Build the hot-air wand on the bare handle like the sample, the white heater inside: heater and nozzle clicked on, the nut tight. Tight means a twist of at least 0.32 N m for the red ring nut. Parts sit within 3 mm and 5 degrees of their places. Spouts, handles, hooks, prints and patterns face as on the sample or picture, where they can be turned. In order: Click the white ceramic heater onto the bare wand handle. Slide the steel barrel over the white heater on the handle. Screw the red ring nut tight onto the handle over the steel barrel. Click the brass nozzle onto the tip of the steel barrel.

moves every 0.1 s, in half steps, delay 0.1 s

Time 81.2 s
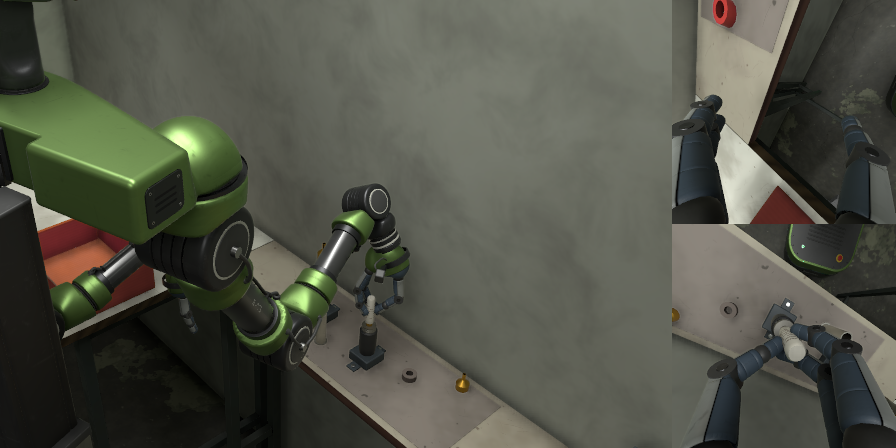C534 R535759563483597486403486521000t500492642i512516648m488497641e487725502 L443779591537584539462552424126t500575645i512426647m488426647e372739519

R498520499
R498524499
R500528497
R500530497
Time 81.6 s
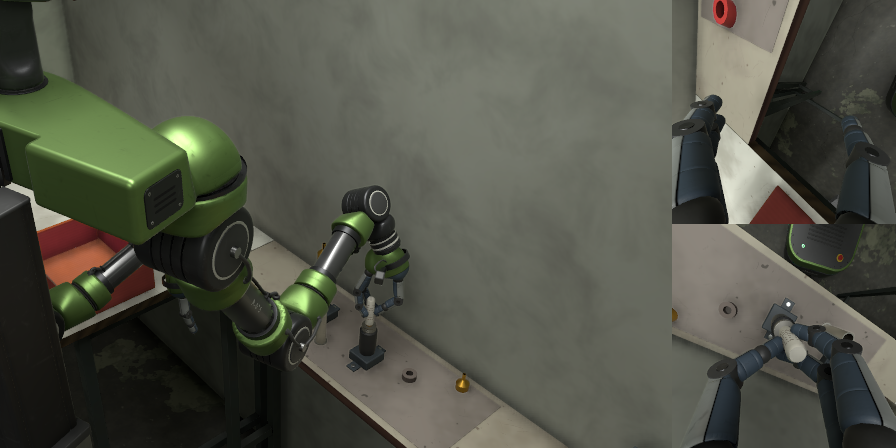C534 R535760563483597486403486520000t500493641i512516648m488497641e487725502 L443779591537584539462552424126t500575645i512426647m488426647e372739519

R498528499
Rt500521488i500470486
hold
hold
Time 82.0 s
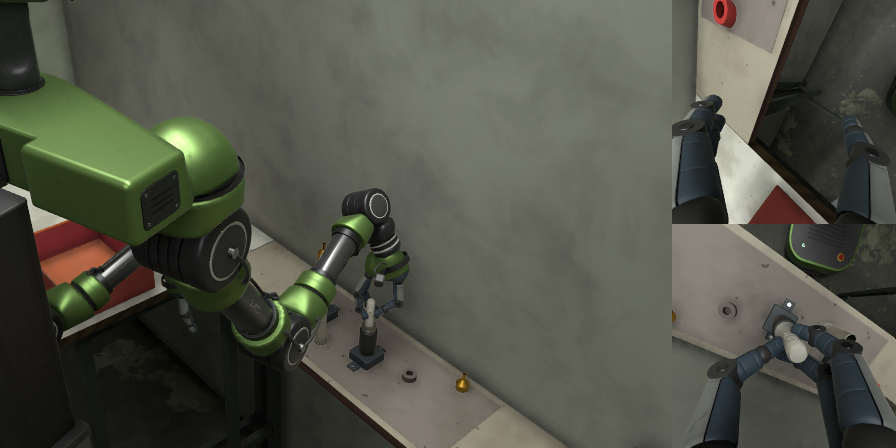C534 R535761563483597486403486521000t500493641i512516648m488496641e487725502 L442779591537584539462553424126t500575645i512426647m488426647e373738519

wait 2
R496514499
R496506499
R497500500498500499500
R497496500
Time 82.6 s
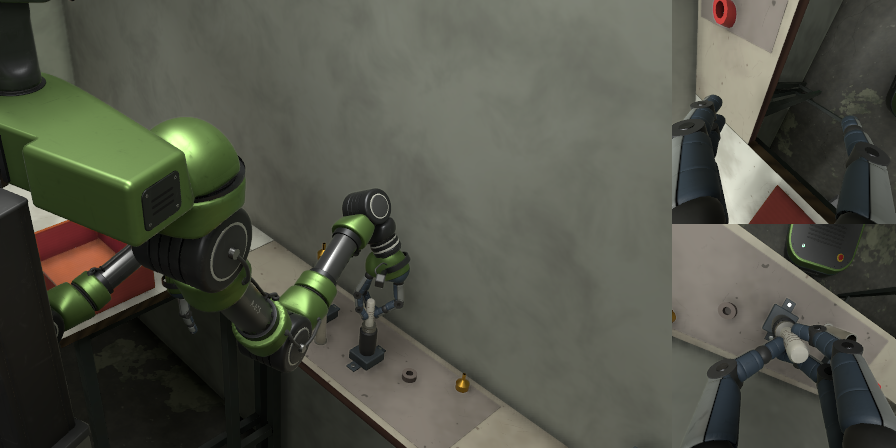C534 R535762563482597486403485521000t500494640i512517648m488496641e487725502 L443779591537584539462553424126t500575645i512426647m488426647e373739519

R497494500
hold
hold
hold
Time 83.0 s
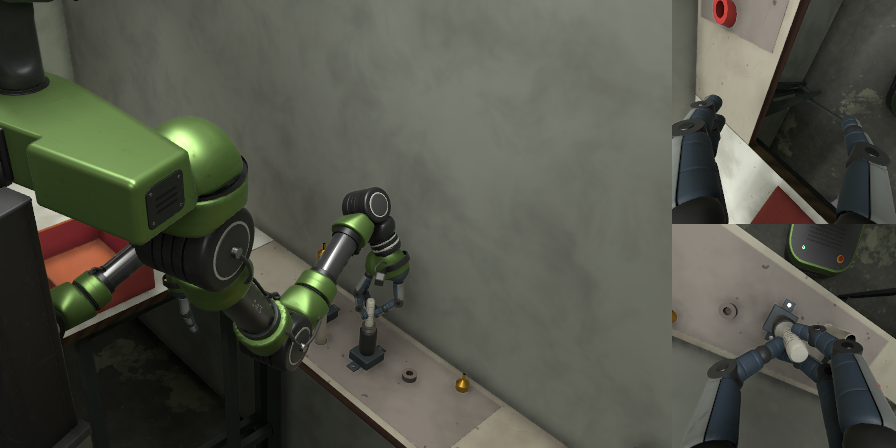C534 R535761563483597485403486521000t500494641i512516648m488496641e487725502 L443779591537584539462552424126t500575645i512426647m488426647e372739519

hold
R498494499
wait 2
R498498499t500516492i500476490m500492495
R498498499500498500500t500505497i500491497m500497498
Rt500499500i500501500m500501500
R498494499500500500500t500498500i500502500m500502500
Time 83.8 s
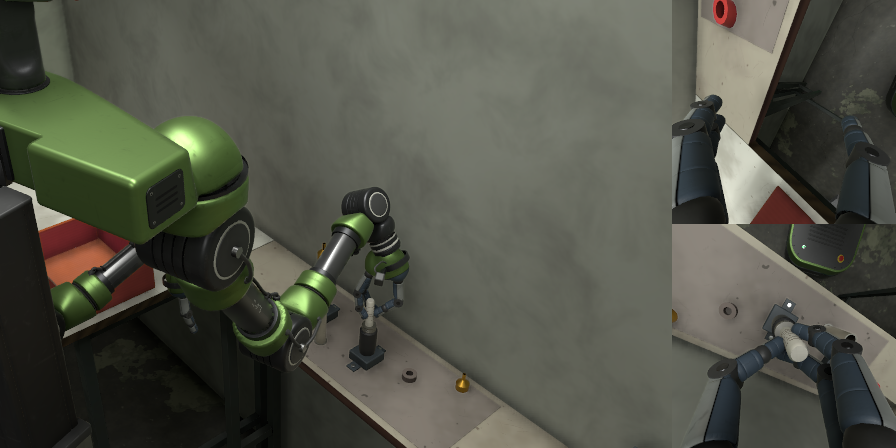C534 R535761563483597485403486520000t500493641i512517649m488497642e487726502 L443779591537584539462552424126t500575645i512426647m488426647e372739519

R498480499t500497500i500503499m500503500
R497462500503500497500t500497500i500503499m500505500
R492432501505496494500t500485503i500509498m500519503
R483410504508492494500t500476504i500516498m500527505
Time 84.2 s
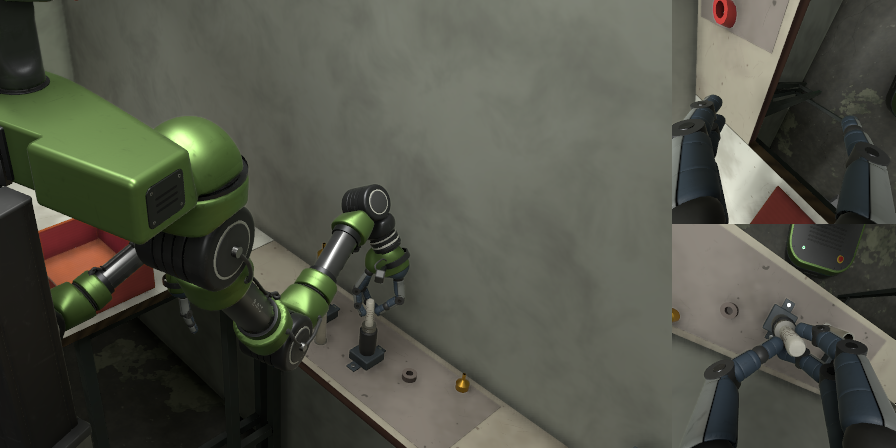C534 R535759563483597485403486520003t500490641i512521648m488499641e487725502 L443779591537584539462552424126t500575645i512426647m488426647e372739519

R467410511509488492500t500480503i500512498m500528504
R450426520508488491500i500506499m500520502
R431466530508488491500t500496501m500511501
R415506537509488489500i500499500
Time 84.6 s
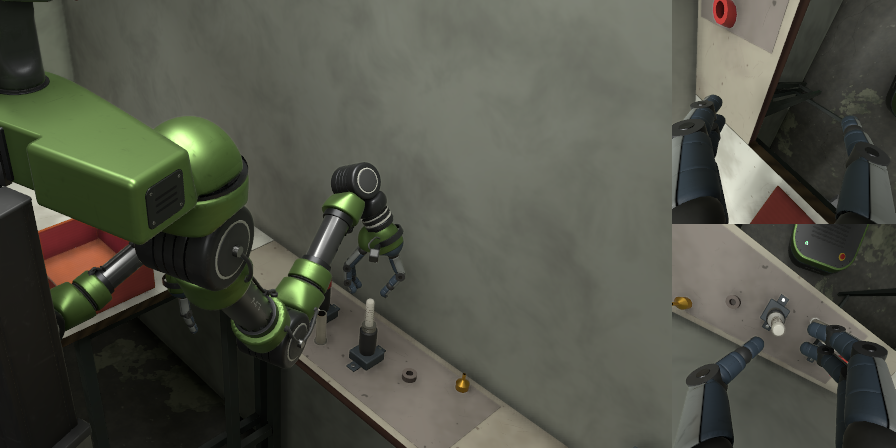C534 R531745565488599489402490514046t500468645i512534646m488528646e485725503 L443779591537584539462552424126t500575645i512426647m488426647e372739519

R408548539511486491500t500499500
R409574538512486489500t500499500
R420588534514486491500
R433590529512488492500
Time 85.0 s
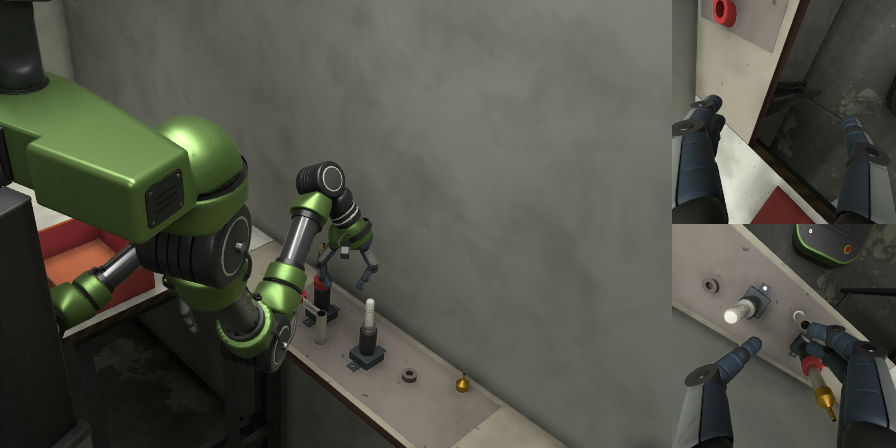C534 R517750572495600494400495507049t500466645i512533646m488532647e477728501 L443779591537584539462552424126t500575645i512426647m488426647e372739519

R453576520510490495500
R471558512507492495500
R486534504
hold
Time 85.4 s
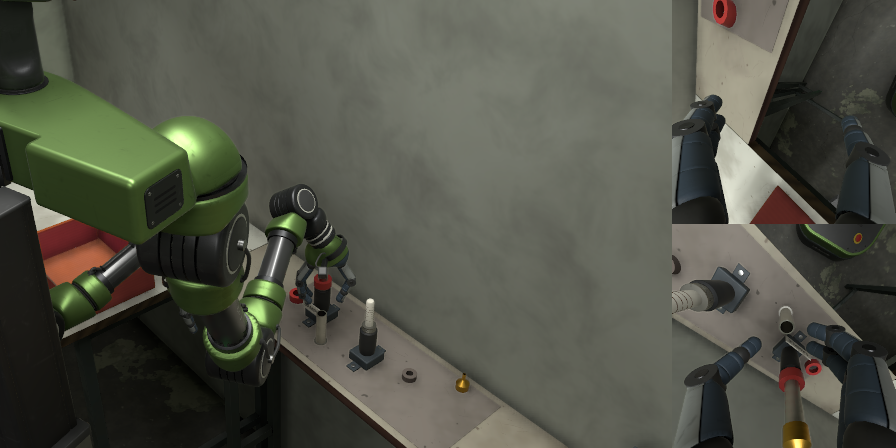C534 R508763576499600499400499500050t500466645i512533646m488532647e472731496 L443779591537584539462552424126t500575645i512426647m488426647e372739519

hold
hold
hold
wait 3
R501510498t500505500i500495500m500495500
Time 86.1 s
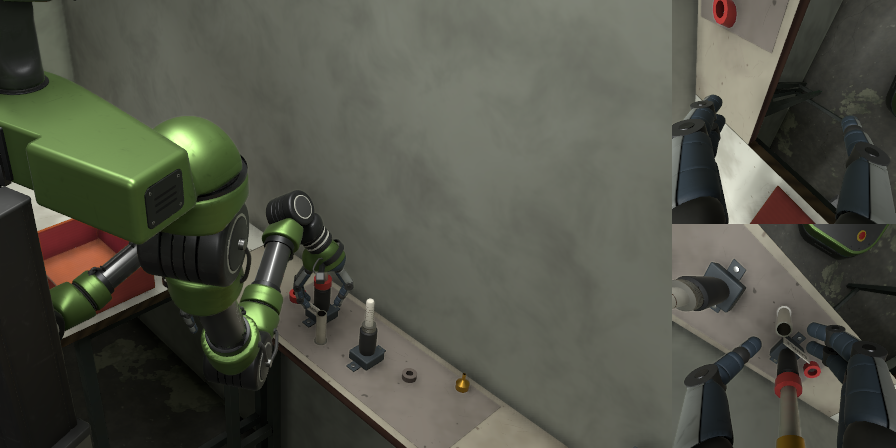C534 R507765576500600500400500499050t500466645i512533646m488532647e471732495 L443779591537584539462552424126t500575645i512426647m488426647e372739519

R503524497
R503542497t500505500m500495500
R500554497t500505500i500495500m500495500
R500560497t500505500m500495500
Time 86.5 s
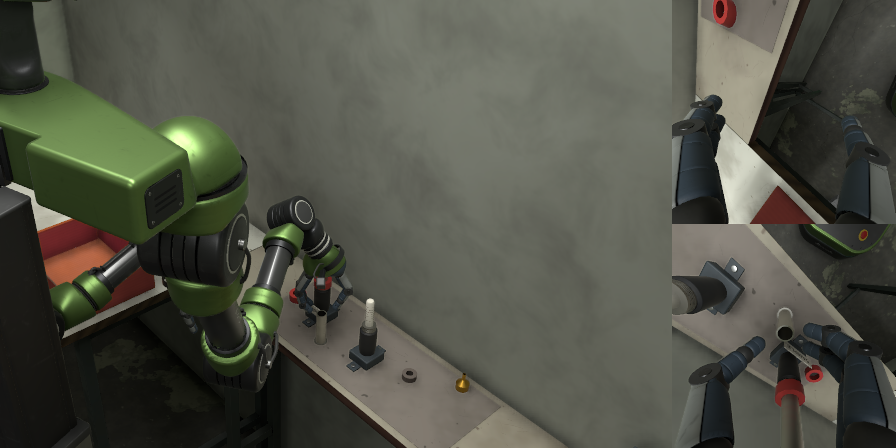C534 R508769576500600500400500499040t500471645i512529646m488528647e471732494 L443779591537584539462552424126t500575645i512426647m488426647e372739519

R500558497t500505500i500496500m500495500
R500546497t500505500i500496500m500495500
R500532497t500505500i500496500m500495500
R498518499t500505500i500496500m500495500
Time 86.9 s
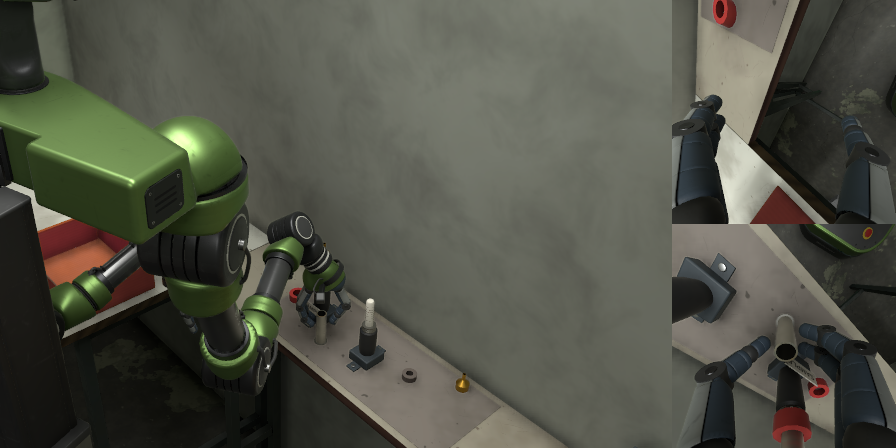C534 R508779576500600500400500499029t500477645i512524646m488522647e471733492 L443779591537584539462552424126t500575645i512426647m488426647e372739519

Rt500505500i500496500m500495500
Rt500505500i500496500m500495500
Rt500505500i500496500m500495500
Rt500502500i500496500m500495500
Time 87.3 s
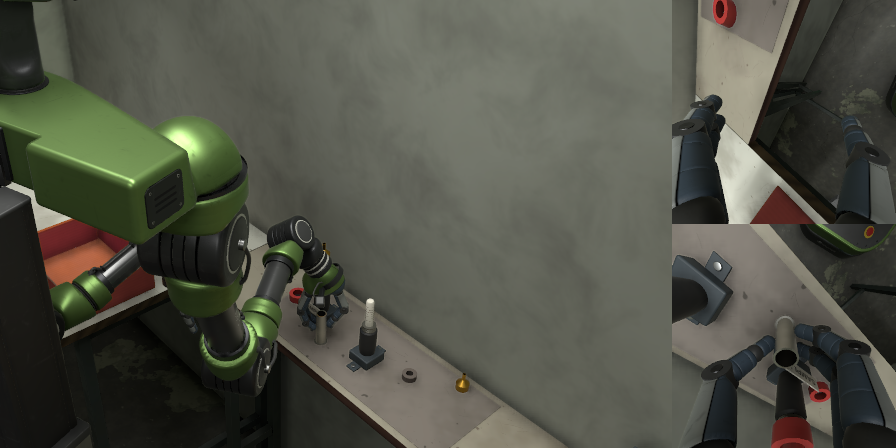C534 R508780576500600500400500499018t500483646i512519646m488516647e471733492 L443779591537584539462552424126t500575645i512426647m488426647e372739519

Rt500499500i500496501m500500499
Ri500496500m500500499
Rt500503499i500499500m500497499
Rt500508498i500498499m500494499
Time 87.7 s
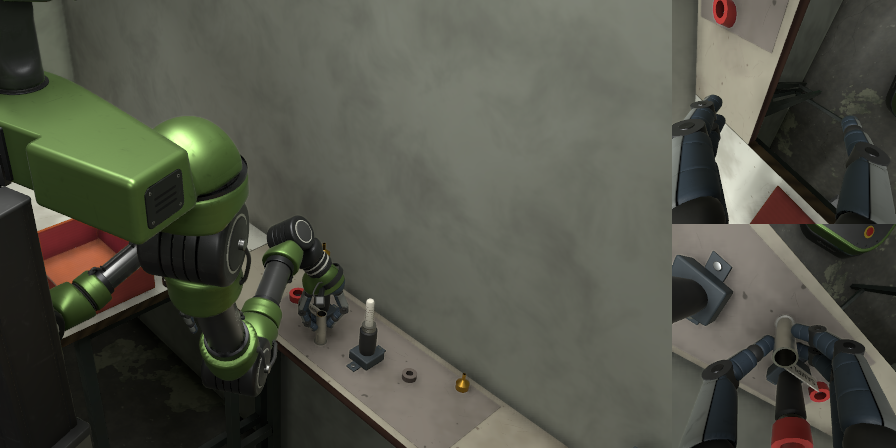C534 R508780576500600500400500499017t500482646i512516647m488516646e471733492 L443779591537584539462552424126t500575645i512426647m488426647e372739519

R501498498500498500500t500509497i500498498
R501488498t500508497i500495498m500494498
R503472497i500494498m500493498
R508446494
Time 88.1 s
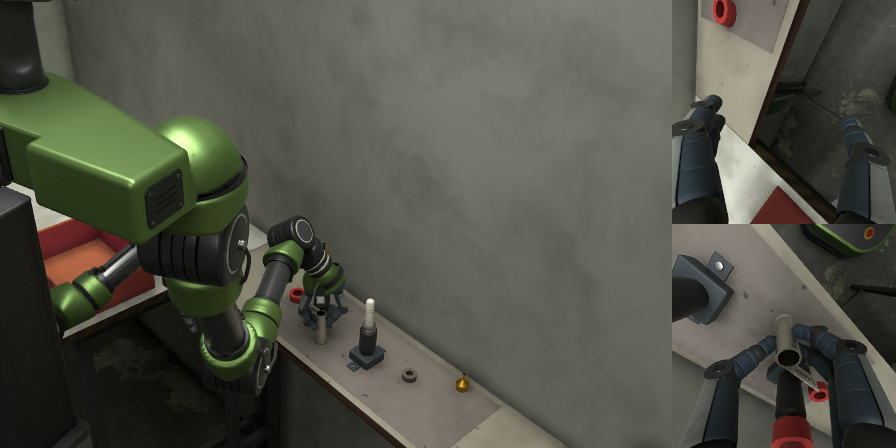C534 R508780576500600500400500498014t500485645i512517647m488514647e471733492 L443779591537584539462552424126t500575645i512426647m488426647e372739519

R518418489502500501500
R529394482i500493498
R537378476500500503500t500508497i500493497m500492497
R545372473t500509497i500492497m500491497
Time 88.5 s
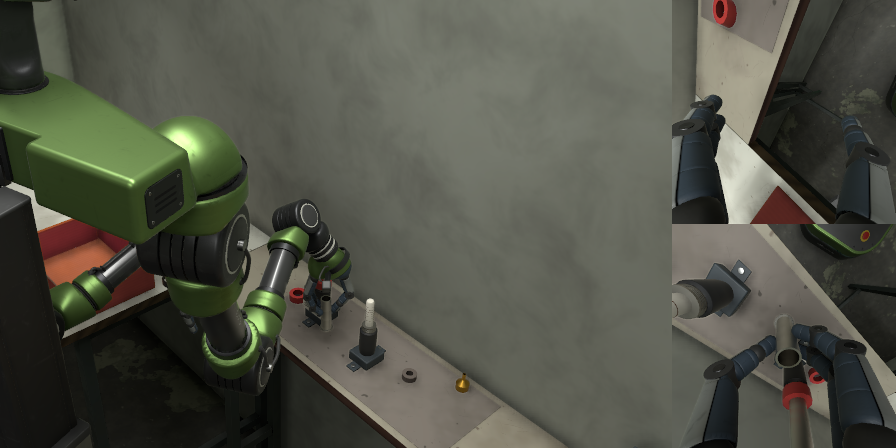C534 R511766574500600500400500498013t500485645i512517646m488514647e472732493 L443779591537584539462552424126t500575645i512426647m488426647e372739519

R549372471499500504500
R556374469
R560380465t500510496
R564396463500502503500
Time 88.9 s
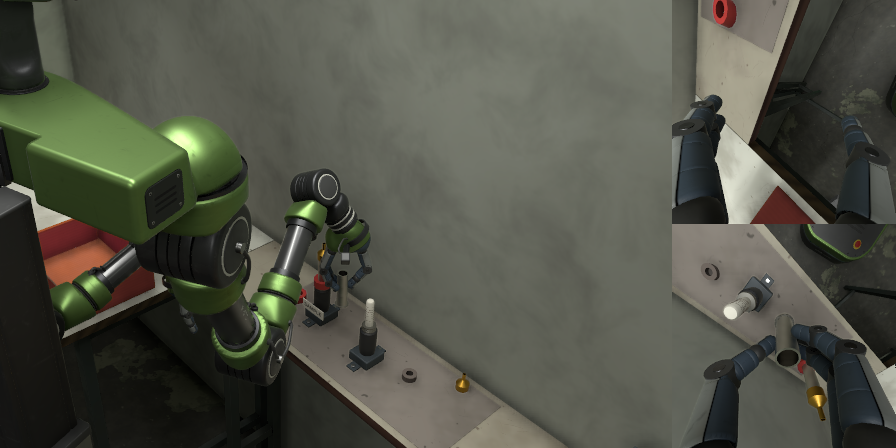C534 R520745570498600500400498498013t500485645i512516646m488513647e476730497 L443779591537584539462552424126t500575645i512426647m488426647e372739519

R565424461
R559456466
R546486474
R530504481
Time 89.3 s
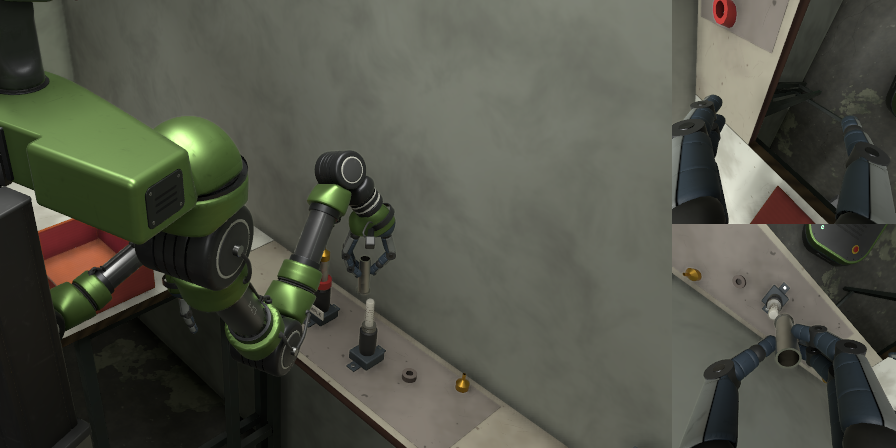C534 R530734564496600501400496499013t500485645i512516646m488513647e483727500 L443779591537584539462552424126t500575645i512426647m488426647e372739519

R518512489
R508510494
R503506497
hold
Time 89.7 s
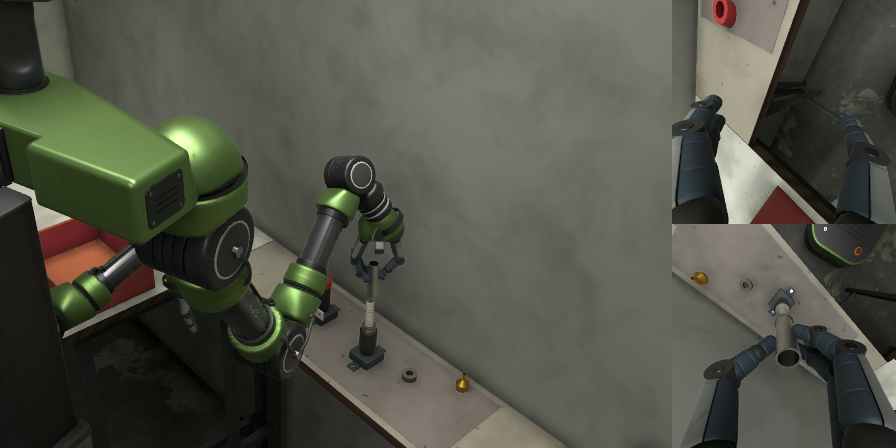C534 R533735563496600500400496499013t500485645i512516646m488513647e484727499 L443779591537584539462552424126t500575645i512426647m488426647e372739519

hold
hold
R497502500504500501500
R496506502506500502500
R497512500506500502500
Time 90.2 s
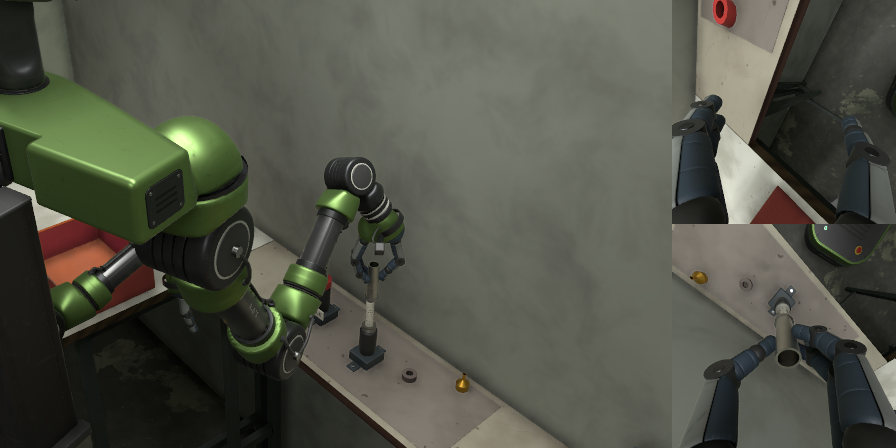C534 R533736563496600501400496499013t500485645i512516646m488513647e484728499 L443779591537584539462552424126t500575645i512426647m488426647e372739519

R497516500t500509497i500492497m500491496
R497522497
R497526497
R498534499
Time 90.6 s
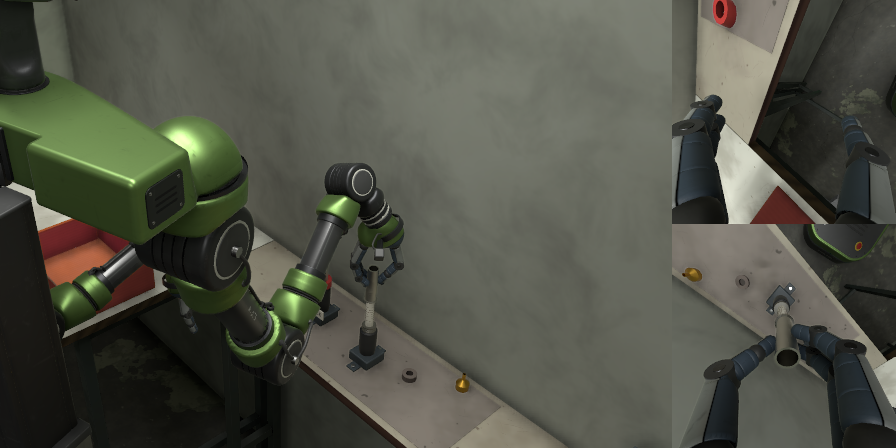C534 R533739563495600503400495499013t500485645i512516646m488513646e484729497 L443779591537584539462552424126t500575645i512426647m488426647e372739519

R500540497
R500550497
R500556497
R500556497
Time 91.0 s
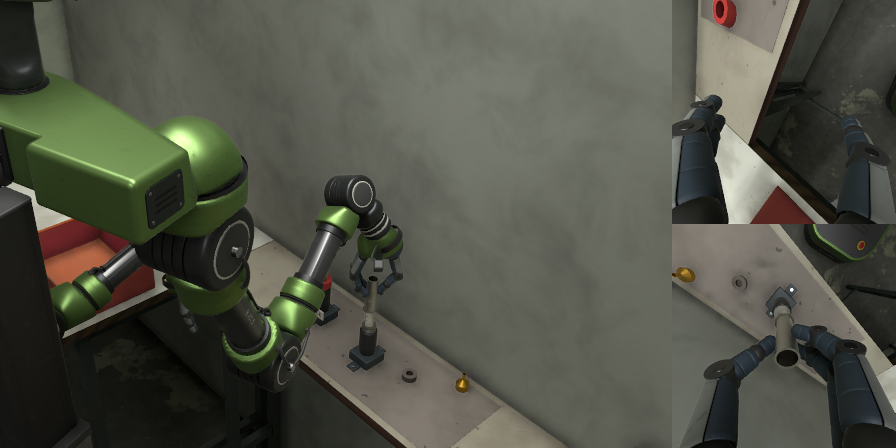C534 R533746563495600503400495499013t500485645i512516646m488513646e482730494 L443779591537584539462552424126t500575645i512426647m488426647e372739519

R500550497t500506498i500495498m500494497
R500538497
R498526499
R498514499
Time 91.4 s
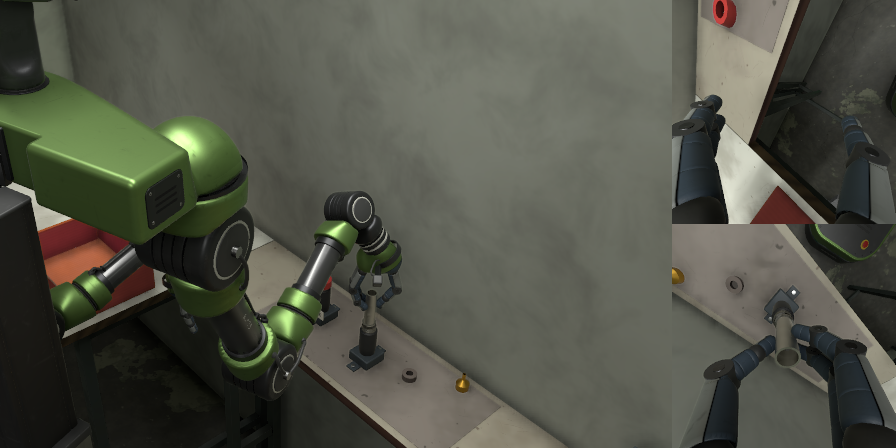C534 R533755563495600503400495499013t500485645i512516646m488513646e481732491 L443779591537584539462552424126t500575645i512426647m488426647e372739519

hold
hold
hold
R498500499500498500500t500503499i500497499m500496499
R498498499t500501500i500500501m500499500
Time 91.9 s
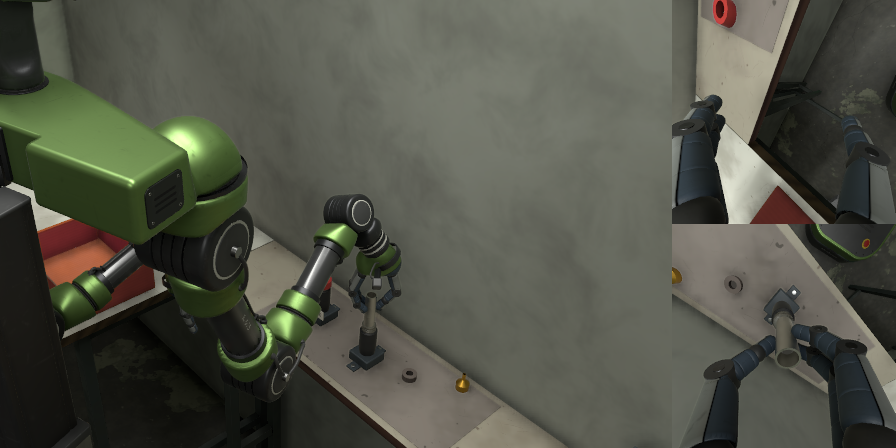C534 R533756563495600503400495499013t500485645i512516646m488513646e480732490 L443779591537584539462552424126t500575645i512426647m488426647e372739519

Rt500498500i500502500m500502500
R500494497t500497500i500503500m500503500
R498480499t500496500i500504500m500504500
R497462500t500492500i500508500m500509500
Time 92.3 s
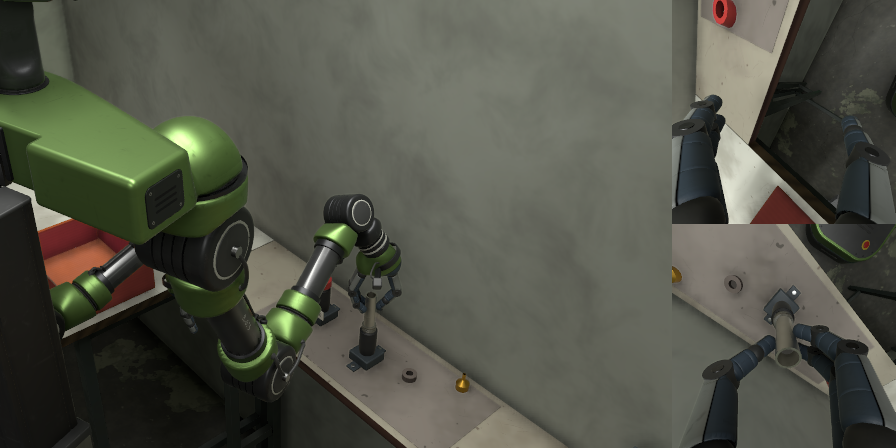C534 R533756563495600503400495498017t500483645i512519646m488515646e480732490 L443779591537584539462552424126t500575645i512426647m488426647e372739519

R488436514500498500500t500484500i500516500m500517500
R476418527498494499500t500479500i500521500m500522500
R455416551500492497500t500483500i500515500m500518500
R438426571500490497500
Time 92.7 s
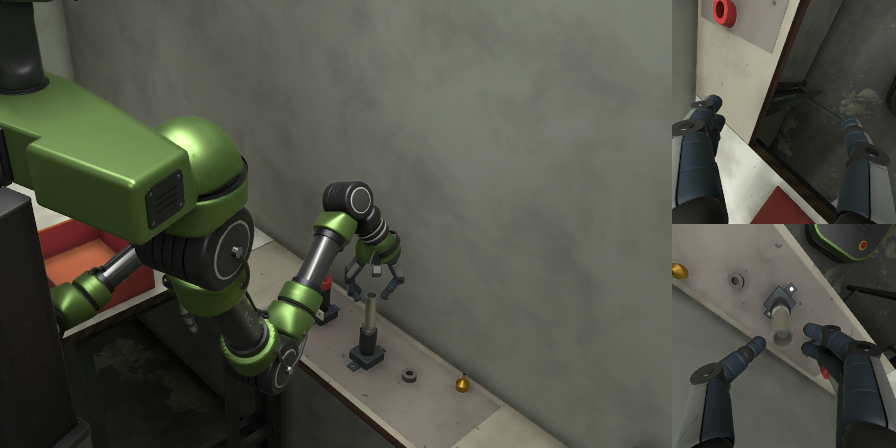C534 R532747565495600503400495497047t500468646i512533647m488530646e482730494 L443779591537584539462552424126t500575645i512426647m488426647e372739519

R425446589498490499500
R419462596498488499500
R415478601498488499500
R414490602500490497500
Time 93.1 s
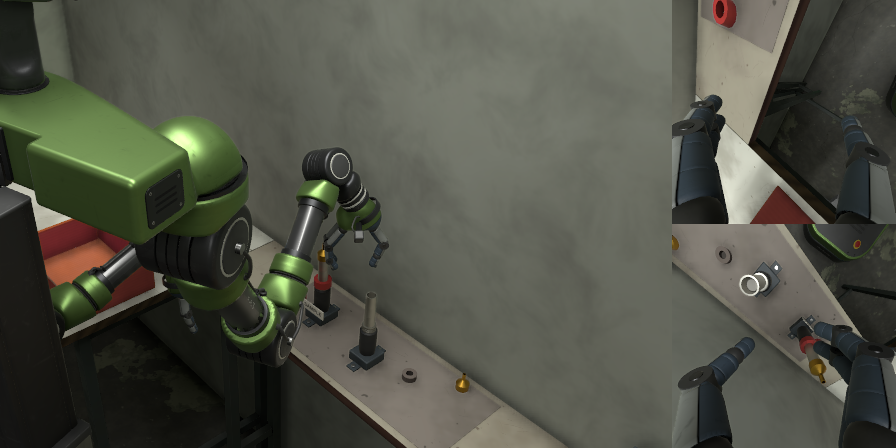C534 R521737578497600502400497491065t500458646i512540647m488541646e480725506 L443779591537584539462552424126t500575645i512426647m488426647e372739519

R415506601500490497500
R416522599500490497500
R423546592500490497500
R429566584500490497500
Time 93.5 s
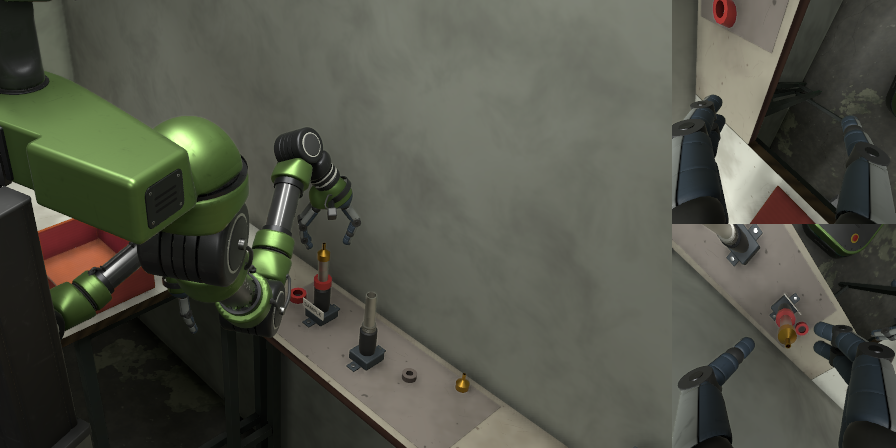C534 R508738595498600501401498485066t500458646i512541647m488541646e475719516 L443779591537584539462552424126t500575645i512426647m488426647e372739519

R440588569500490497500
R450604557500490497500
R463618542
R472624529
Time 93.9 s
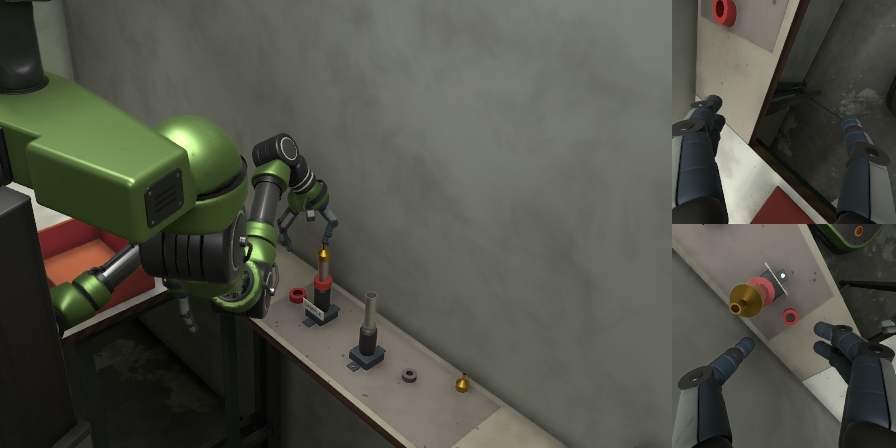C534 R497750608500600499402500480066t500458646i512541647m488541646e470715521 L443779591537584539462552424126t500575645i512426647m488426647e372739519

R483622517
R491612508
R495590503
R497564500
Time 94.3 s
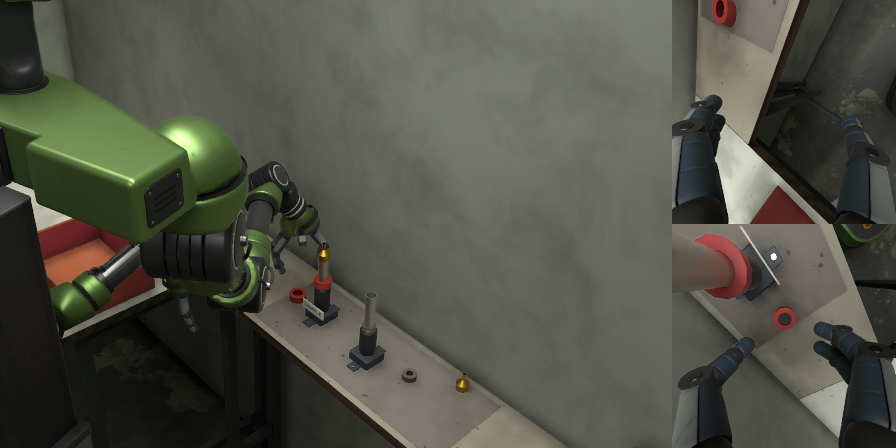C534 R493771613500600499402500478066t500458646i512541647m488541646e469714523 L443779591537584539462552424126t500575645i512426647m488426647e372739519

R498536499
R500516497
hold
hold
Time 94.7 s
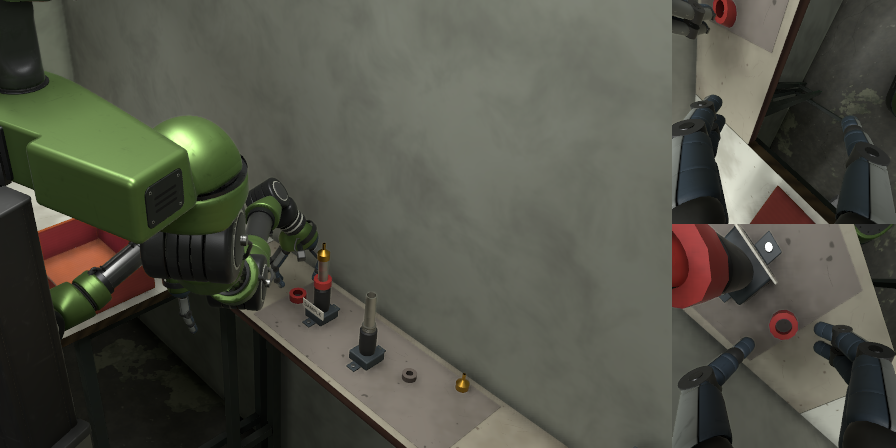C534 R493779613500600500402500478066t500458646i512541647m488541646e468713524 L443779591537584539462552424126t500575645i512426647m488426647e372739519

hold
hold
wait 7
R501512496t500505500i500495500m500495500
R504526495
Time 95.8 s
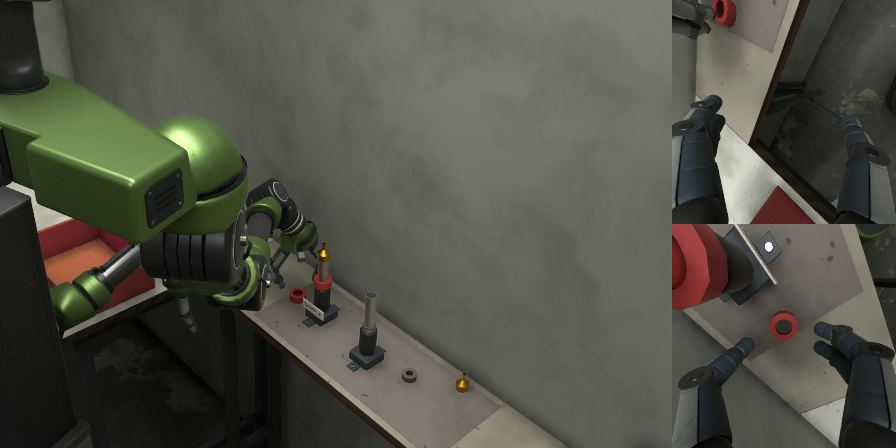C534 R493779613500600500402500478065t500458646i512540647m488541646e468713523 L443779591537584539462552424126t500575645i512426647m488426647e372739519

R504542495t500505500i500495500m500495500
R503550497t500505500i500495500m500495500
R500546497t500505500i500495500m500495500
R500534497t500505500i500495500m500495500
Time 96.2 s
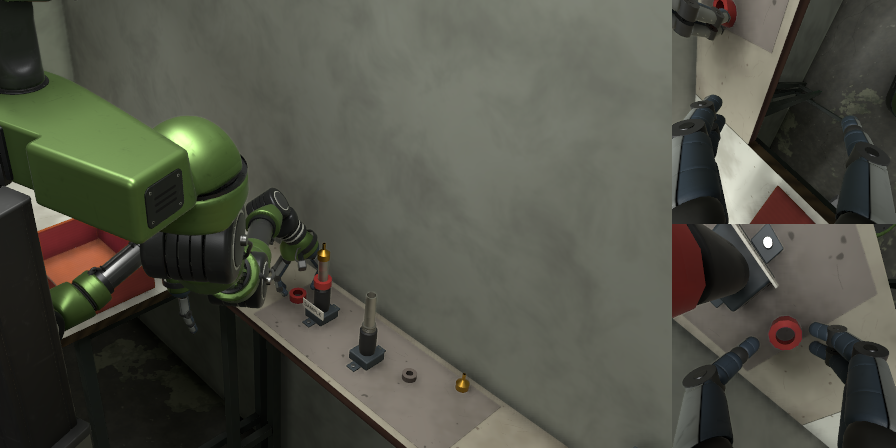C534 R494786613500600500402500478053t500464646i512534647m488535646e469712524 L443779591537584539462552424126t500575645i512426647m488426647e372739519

R498518499502500501500t500505500i500495500m500495500
Rt500505500i500495500m500495500
Rt500505500i500495500m500495500
Rt500505500i500495500m500495500
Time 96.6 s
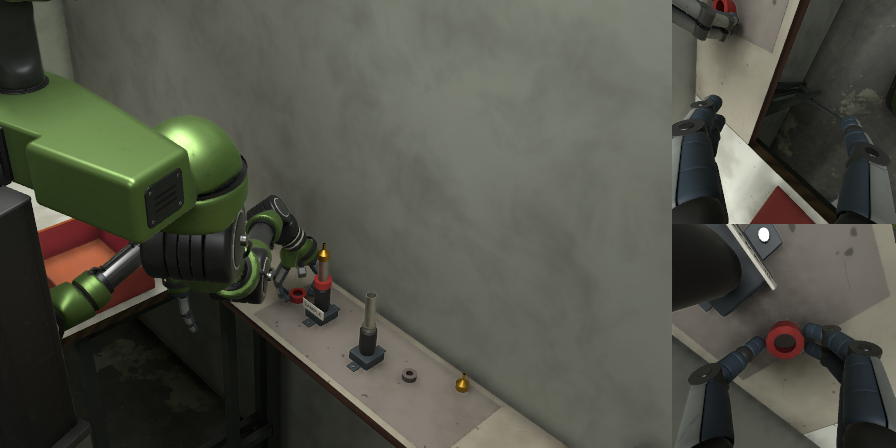C534 R493790613500600500402500478042t500470646i512529647m488529646e469711526 L443779591537584539462552424126t500575645i512426647m488426647e372739519

Rt500505500i500495500m500495500
Rt500502500i500495500m500495500
Rt500504499i500497500m500498500
Rt500511497i500493498m500494498
R500488497t500517494i500489496m500489497
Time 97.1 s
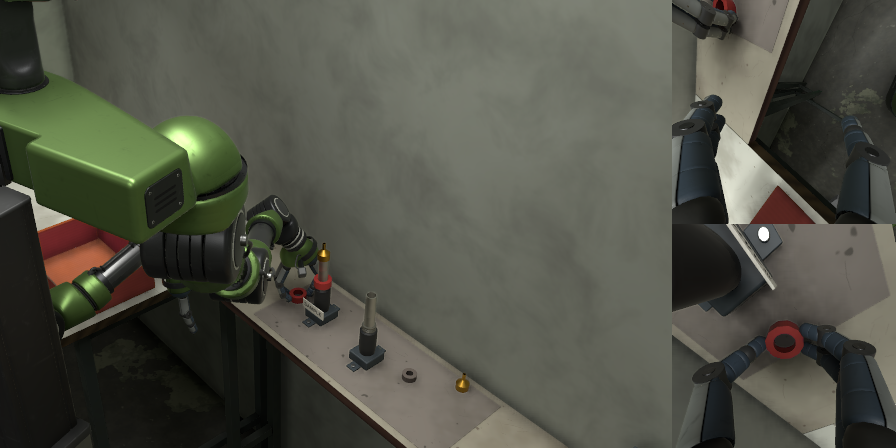C534 R493790613500600500402500478035t500473646i512525647m488525647e469711526 L443779591537584539462552424126t500575645i512426647m488426647e372739519

R500472497t500518493i500487495m500487496
R500446497t500518494i500485496m500486496
R500418497t500516495i500485496
R500392494
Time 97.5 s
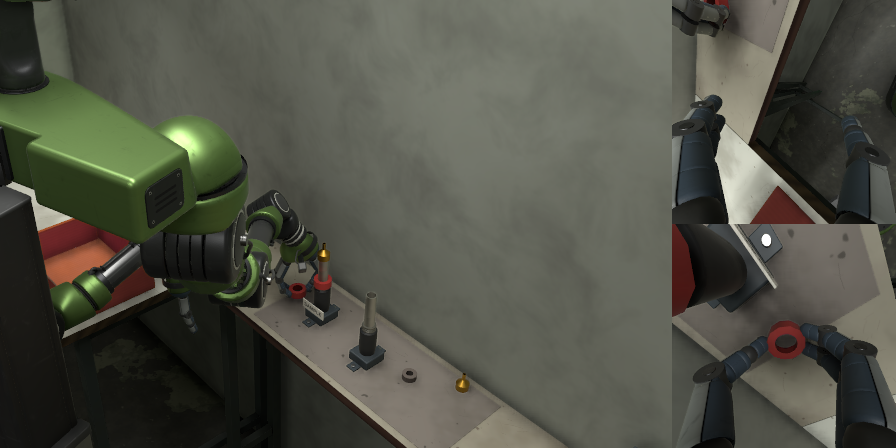C534 R493785613500600500402500478032t500476645i512525647m488525646e469712524 L443780591537584539462552424126t500575645i512426647m488426647e372739519

R502376491
R503368487500498500500
R505364485500494500500
R507364477499492502500
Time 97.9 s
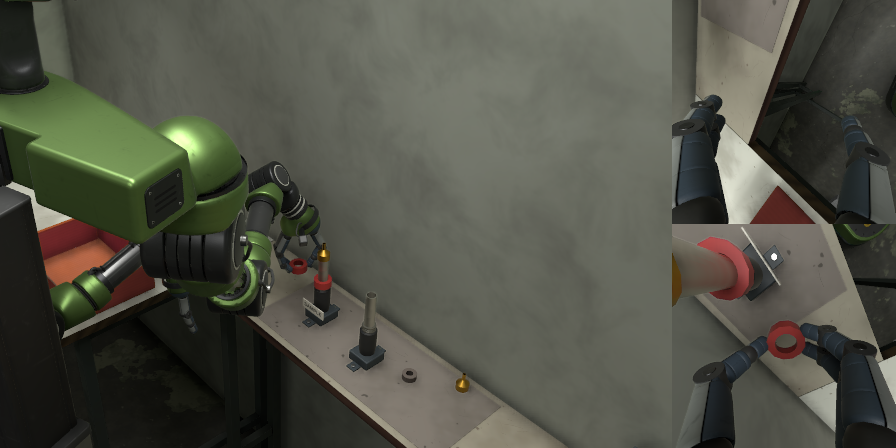C534 R494765612500600501403500478032t500476645i512525647m488525646e469715522 L443779591537584539462552424126t500575645i512426647m488426647e372739519

R509366468499492502500
R515374455499492502500
R521386439499492502500
R528412419499490502500
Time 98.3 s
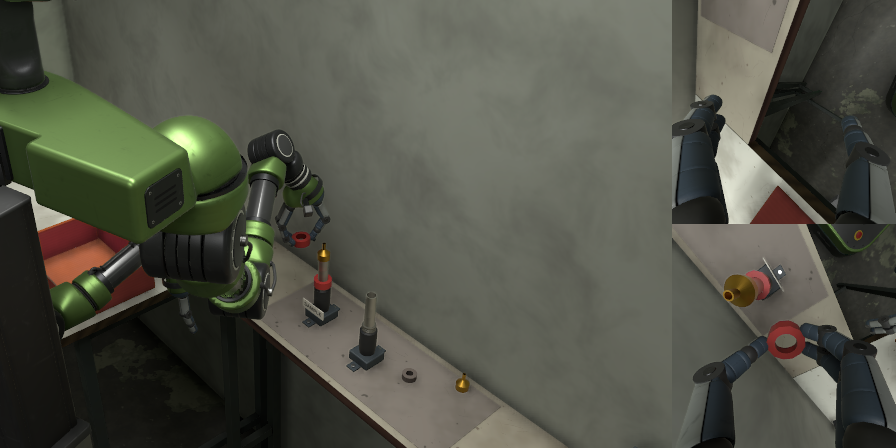C534 R496743607499600501404499473032t500476645i512525647m488525646e470716521 L443780591537584539462552424126t500575645i512426647m488426647e372739519

R536442401499490502500
R547472388499490502500
R560488382497492500500
R573496386497492500500
